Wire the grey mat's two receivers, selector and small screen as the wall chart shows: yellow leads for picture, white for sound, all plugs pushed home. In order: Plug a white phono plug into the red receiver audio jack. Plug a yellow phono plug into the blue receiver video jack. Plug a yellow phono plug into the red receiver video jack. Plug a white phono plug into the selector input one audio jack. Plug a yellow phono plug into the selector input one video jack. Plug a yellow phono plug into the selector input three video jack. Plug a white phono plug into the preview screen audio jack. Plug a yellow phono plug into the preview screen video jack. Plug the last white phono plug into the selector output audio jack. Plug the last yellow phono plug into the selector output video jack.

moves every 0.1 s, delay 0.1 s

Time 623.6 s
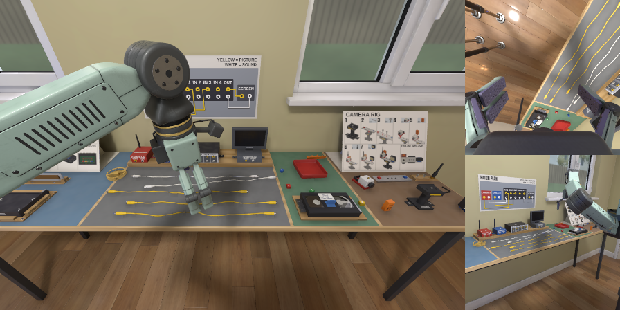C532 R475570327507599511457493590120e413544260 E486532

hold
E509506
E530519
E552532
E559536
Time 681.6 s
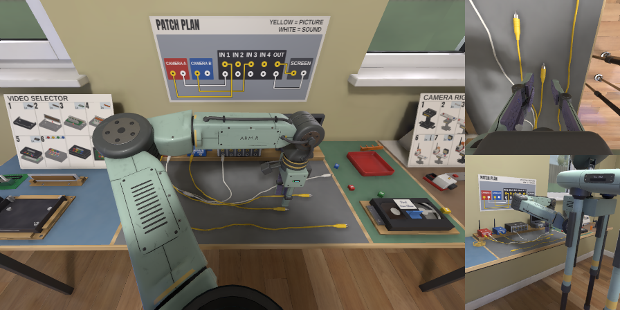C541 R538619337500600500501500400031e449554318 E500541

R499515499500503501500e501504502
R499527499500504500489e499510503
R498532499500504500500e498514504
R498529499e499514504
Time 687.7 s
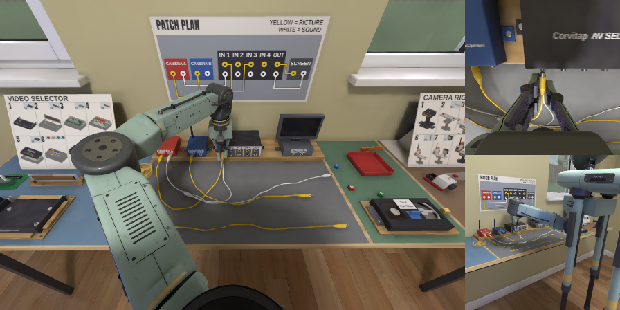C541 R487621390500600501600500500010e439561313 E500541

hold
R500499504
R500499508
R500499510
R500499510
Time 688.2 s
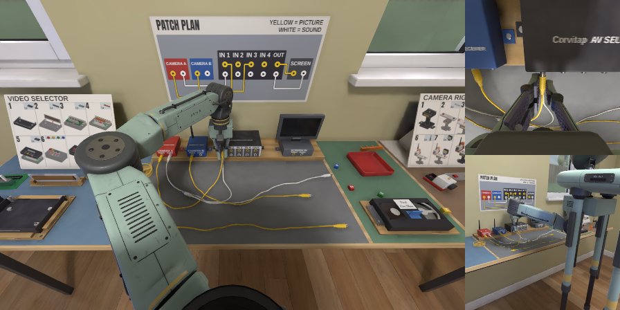C541 R487621391500600500600500500010e440561314 E500541

hold
R500500506
hold
hold
R500500501
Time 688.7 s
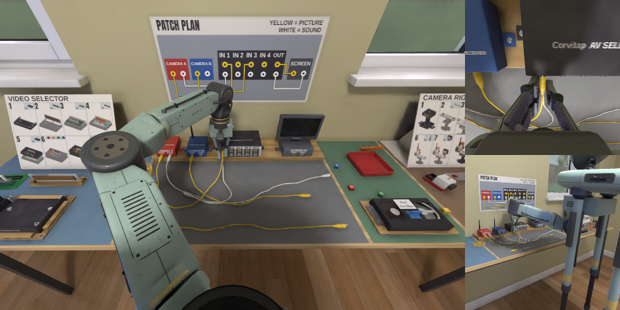C541 R487621393500600500600500500010e441561315 E500541

R500500499
R500500498
hold
hold
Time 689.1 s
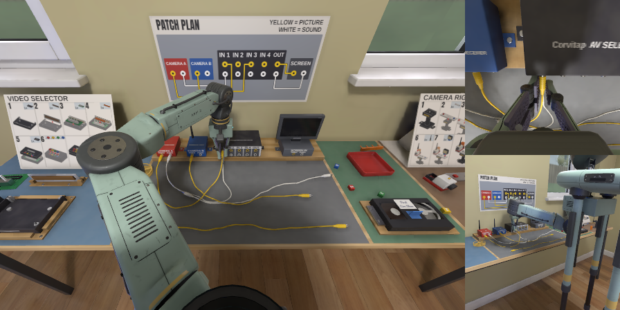C541 R487621392500600501600500500010e440561314 E500541

R500499499499500500511
hold
hold
hold
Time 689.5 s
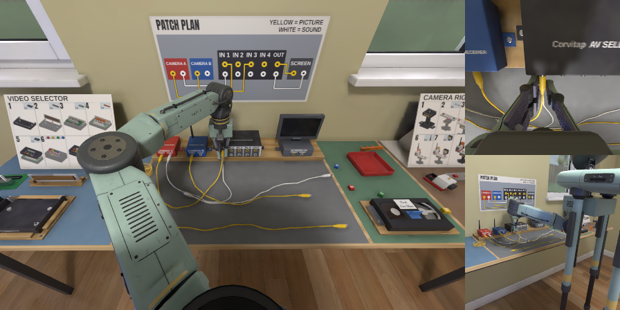C541 R487621392500600501600500500015e441561314 E500541

R500499500
R500493498
R501486497501501500500
R507484494505505500500
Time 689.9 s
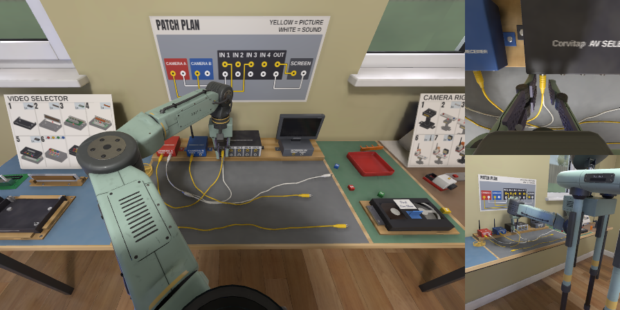C541 R487620392500600501600500500022e440561314 E500541

R513486492510509500505e489488486
R517491491513512501500
R519495490513513501507
R522498490512515501500
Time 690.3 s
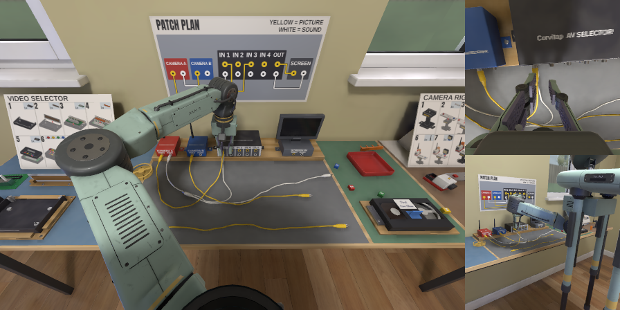C541 R492614389500599513599501489025e437557309 E500541

R523498489512515502500
R525498488511515502500e494496492
R527498486510516502504e497495494
R530499485509517503500e500496498
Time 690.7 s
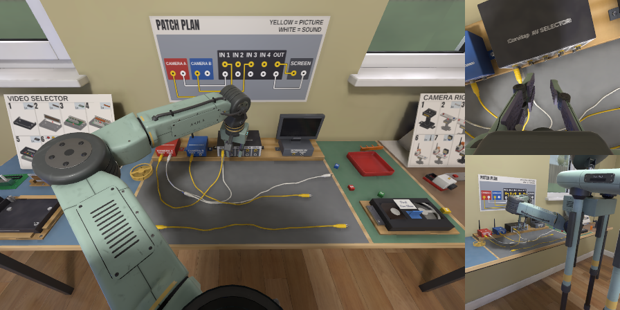C541 R501614384502595530595507469029e433556305 E500541

R533499484508517504500e502497501
R535499482507517504500e506496505
R537499481505518504500e508496507
R538500480503518504500e511496510
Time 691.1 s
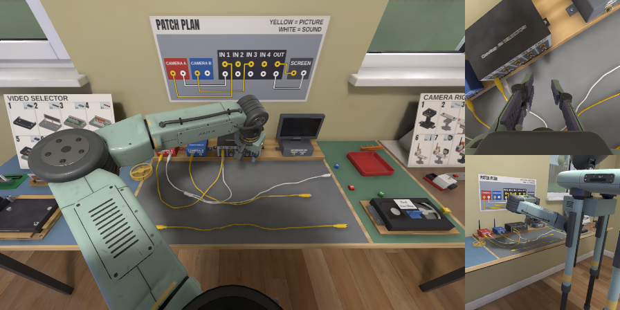C541 R513613379506592539586516451033e434554306 E500541

R540500479501519504500e515497513
R540501479499519504500e519497516
R538502480498518505500e521497517
R536503480497518506500e524497518
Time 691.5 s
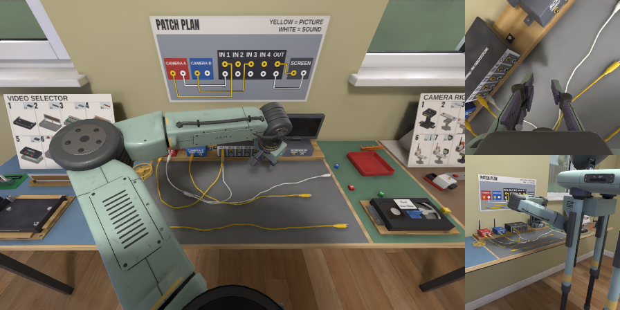C541 R531613369511591540566523429033e440552311 E500541

R533504481495517507500e525497518
R530504484494517507500
R529504484492517507500
R526505485491516507500
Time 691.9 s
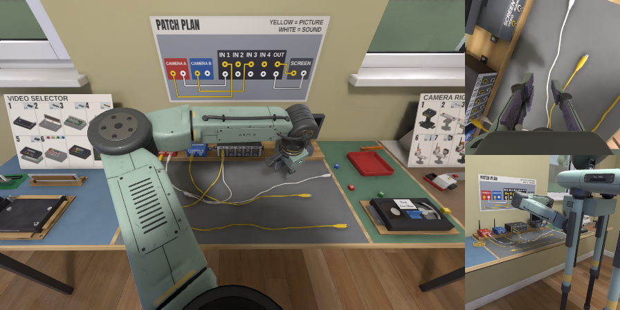C541 R545614361511594531543524413033e451551318 E500541

R524505486491515507500
R523506487491515506500
R521506488490514506500e528505514
R518506489489513506500e528503512
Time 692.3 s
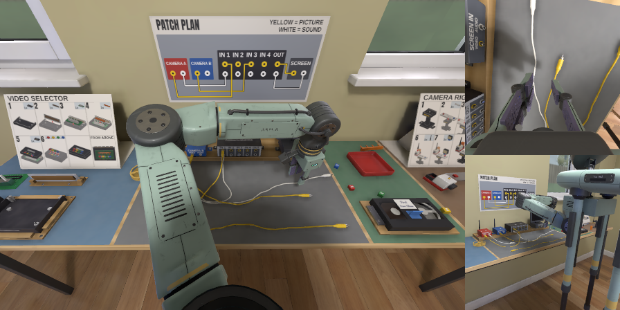C541 R555616355507598517521515403033e462553325 E500541

R516505491490512506500e526505511
R512504493492509504500e519506508
R508503495494507502500
hold
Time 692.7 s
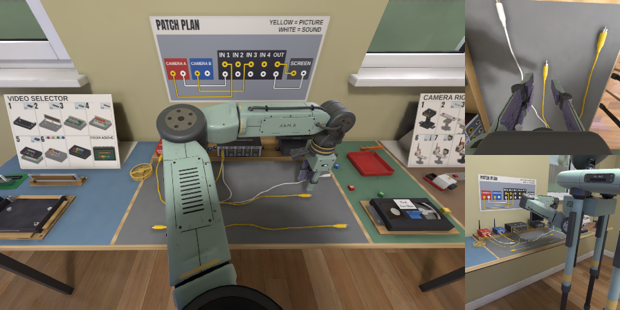C541 R561618352502600503504503400033e473555330 E500541

hold
hold
hold
hold
R500508500500500501496
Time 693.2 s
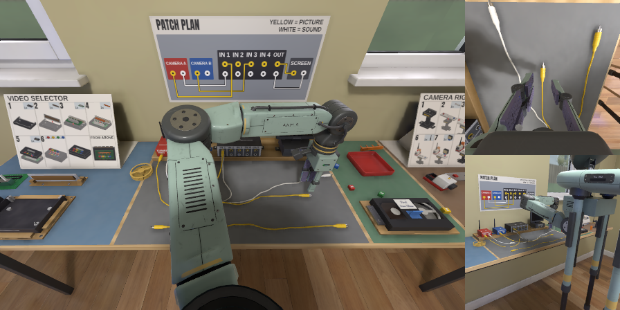C541 R563619351501600500500500400033e474556330 E500541

R500516500500501501487
R500527500500502501500
R499532500501502500500
R499530499e500512503
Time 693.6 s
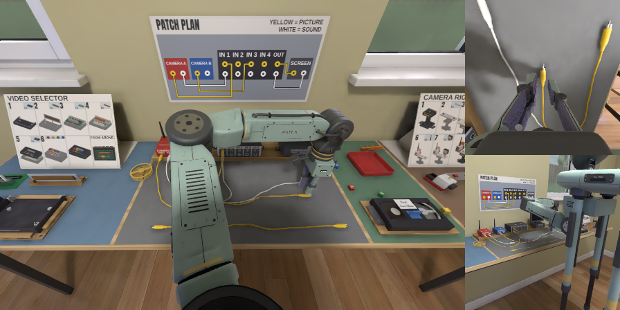C541 R562627351499600500499500400020e475559331 E500541

R500520499
R500509500500501500500
R500503500
R500500500500500500500
